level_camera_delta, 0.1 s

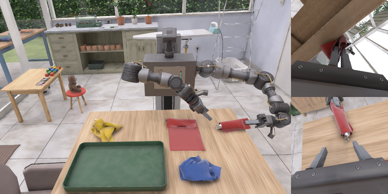R 333 671 1001, 69 73 -1, -2 1 -100, 75. L 557 728 983, -100 -1 -5, 4 -77 -64, 9. Base. Camera 756, -2 48 88, 100 4 0

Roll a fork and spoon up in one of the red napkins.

R499498504499500499500 L491498504486501499499
